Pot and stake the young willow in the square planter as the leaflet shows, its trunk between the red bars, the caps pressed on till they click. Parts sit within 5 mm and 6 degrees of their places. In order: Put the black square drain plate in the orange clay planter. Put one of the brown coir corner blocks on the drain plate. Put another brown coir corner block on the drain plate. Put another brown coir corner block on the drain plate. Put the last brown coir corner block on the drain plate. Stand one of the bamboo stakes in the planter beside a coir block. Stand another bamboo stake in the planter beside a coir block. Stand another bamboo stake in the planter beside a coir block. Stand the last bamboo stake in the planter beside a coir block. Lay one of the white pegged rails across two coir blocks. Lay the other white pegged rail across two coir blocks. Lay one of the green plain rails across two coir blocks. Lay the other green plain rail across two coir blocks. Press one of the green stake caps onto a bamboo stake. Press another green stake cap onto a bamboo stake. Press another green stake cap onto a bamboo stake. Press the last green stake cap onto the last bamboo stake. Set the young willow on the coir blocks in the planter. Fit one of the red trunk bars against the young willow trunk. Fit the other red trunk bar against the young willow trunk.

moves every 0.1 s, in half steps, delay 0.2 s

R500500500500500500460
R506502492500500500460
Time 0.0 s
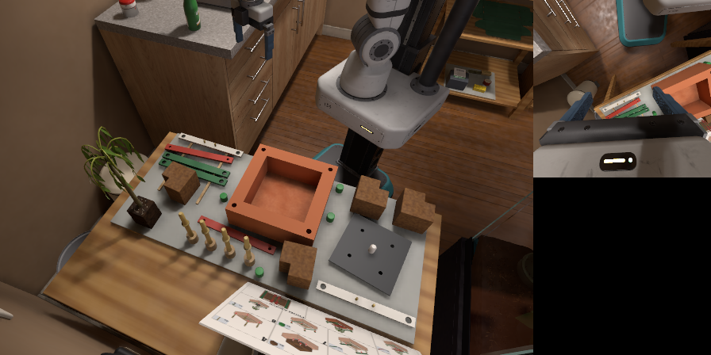C555 R487627449500600500570500429110e569526458

R513506480500498500460
R528512458500498500460
R541520436500496500460
R553526417500496500460
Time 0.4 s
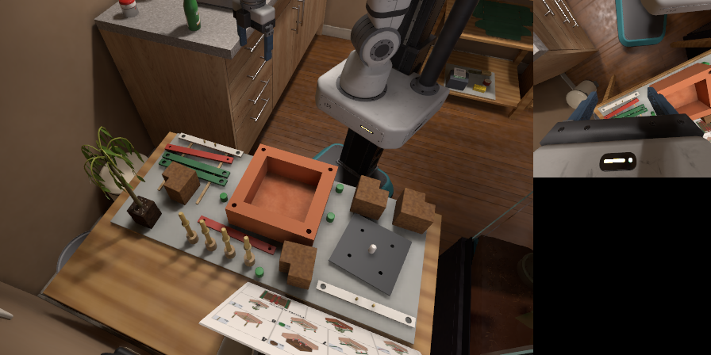C555 R490628445500600500571500429082e571526458

R559528409500496500461
R562530406498496499500
R562530406498494499500
R560530405498494499500
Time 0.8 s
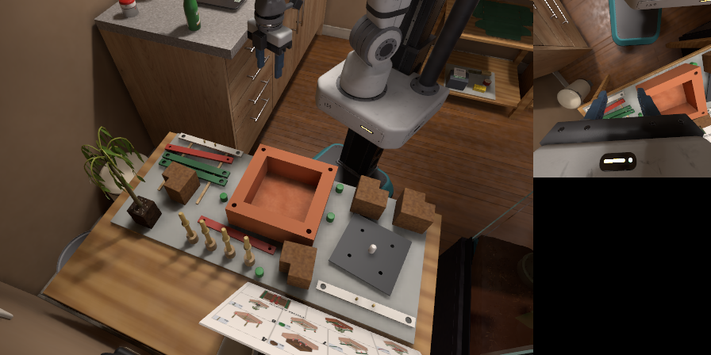C555 R502634427500600501573501431046e573525459

R560530405
R562530406498496499500
R562530406497494500500
R563530405497494500500
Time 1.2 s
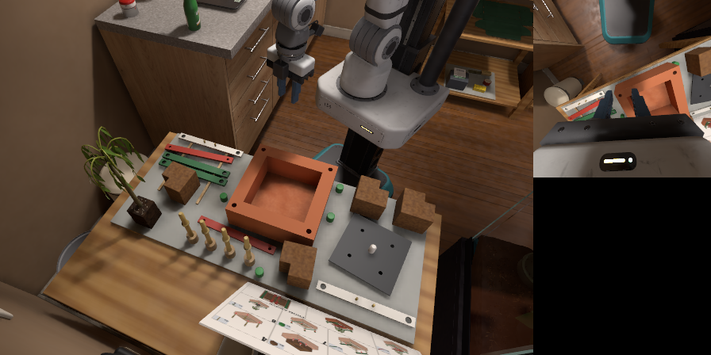C555 R514640407500600501575501434034e569526455

R561528403498494499500
R560528405
R560530405498496499500
R562532406498494499500
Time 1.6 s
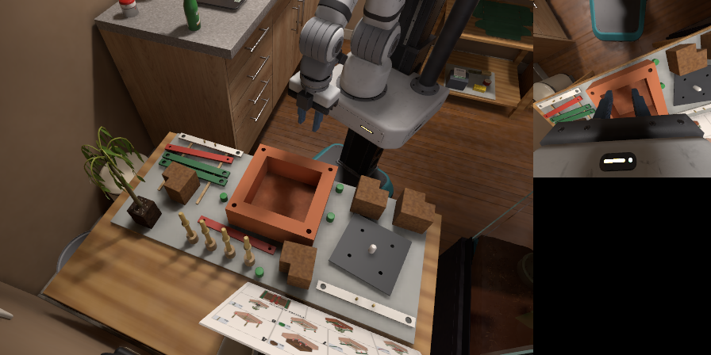C555 R526646387499600501577501437034e565527445

R562532403498494499500
R561532403498496499500
R560532405498496499500
R559536406498494499500
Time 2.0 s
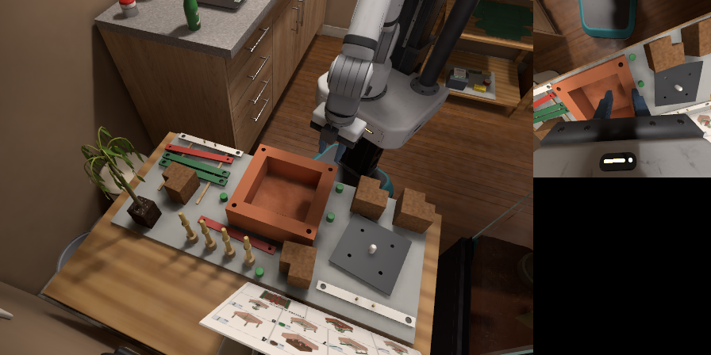C555 R539653368499600501580501440034e563530430

R559538406498494499500
R558542408498496499500
R559544409498496499500
R557550412498494499500
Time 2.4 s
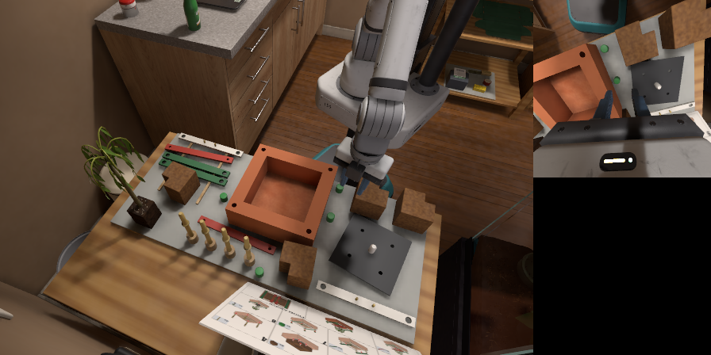C555 R551661349500600501582501442034e565537413

R554558415
R544562428498496499500
R534562445
R520552465
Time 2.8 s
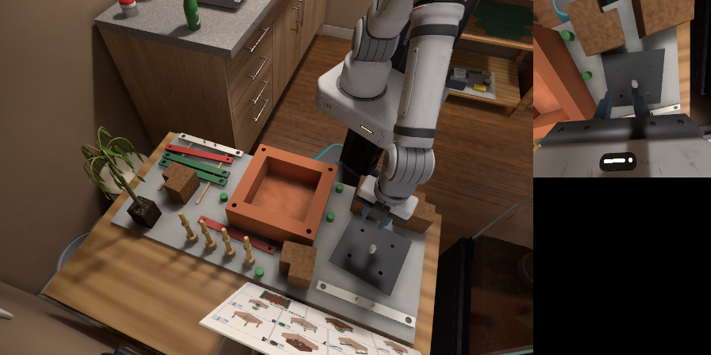C555 R562672332500600501584501445034e568548396

R510538485
R504520495
hold
R500502500
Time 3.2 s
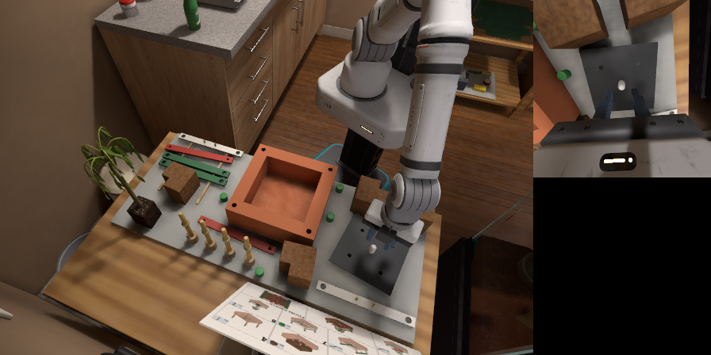C555 R565680327500600500584500445034e569554390

hold
hold
hold
R499508502
R497520500499498502500
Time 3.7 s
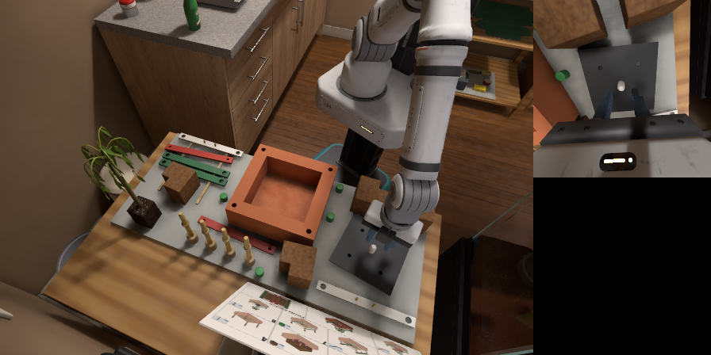C555 R565681327500600500584500446034e569554389

R497534500
R497542500
R499540502
R499534502
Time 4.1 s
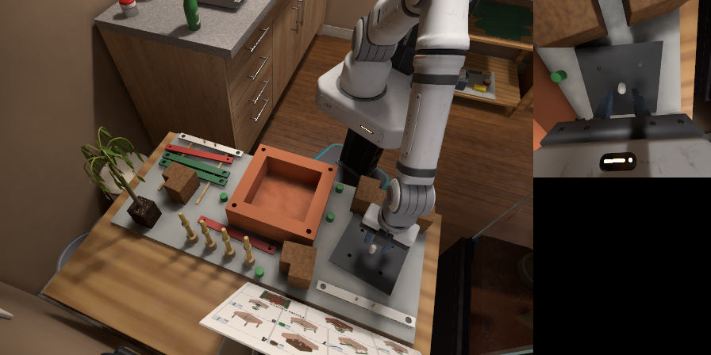C555 R564687327500600500584500446034e569557386

R500524500
R500516500
R500508500
hold
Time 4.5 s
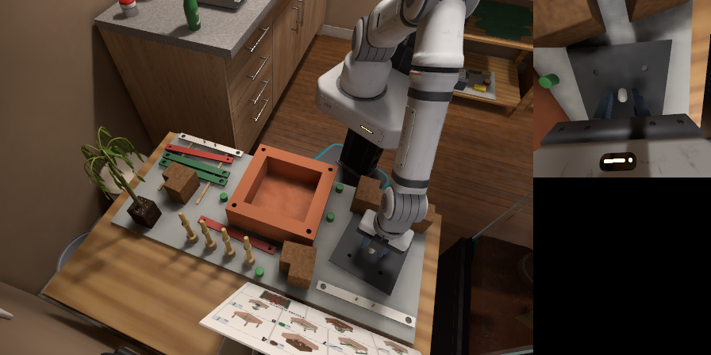C555 R564692327500600500584500446034e569560383

hold
R500500500500500500466
hold
hold
hold
